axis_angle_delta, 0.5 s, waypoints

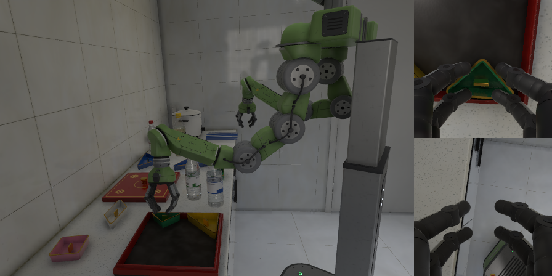R 530 -246 217, 27 -32 -91, -77 -64 0, 27, tips 18 -22 146, 18 22 146, -18 22 146, -18 -22 146. L 425 523 72, -14 22 -97, 83 55 0, 27, tips 18 22 146, 18 -22 147, -18 -22 146, -18 19 146. Base. Camera -222 1059 538, 61 -75 -26, -79 -61 -6

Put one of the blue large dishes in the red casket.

right position: 0.1 0.0 0.0; rotation: 0.99 -0.09 0.06 0.1; thumb: 0.0 0.0 0.0; index: 0.0 0.0 0.0; middle: 0.0 0.0 0.0; ring: 0.0 0.0 0.0
left position: 13.2 -8.6 4.3; rotation: 0.01 0.00 1.00 34.4; gripper: 2.8; thumb: 0.0 0.0 0.0; index: 0.0 -0.1 0.0; middle: 0.0 0.0 0.0; ring: 0.0 0.0 0.0
base: 0.0 0.0 0.0
